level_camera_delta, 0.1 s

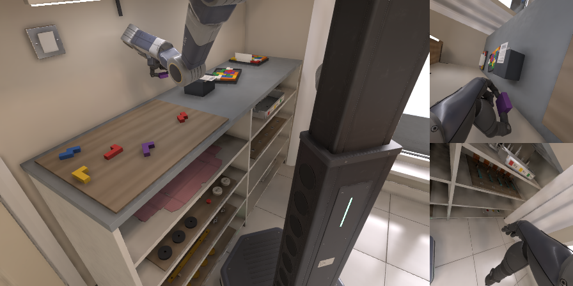R 516 702 829, 0 100 -1, -23 1 97, 96, tips 15 -12 123, 21 106 124, 4 106 125, -13 107 122, -28 104 102. L -252 346 1075, -25 88 41, -85 1 -53, 21, tips 16 -21 107, 17 -71 108, 6 -45 63, -10 -42 56, -22 -41 51. Base. Camera 1327, -2 56 83, 100 4 0

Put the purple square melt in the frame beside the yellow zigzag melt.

R500500500500500500500t500500500 L501500499500500500485t501492498i501508497m500500500r500500500l501501500 B543455499
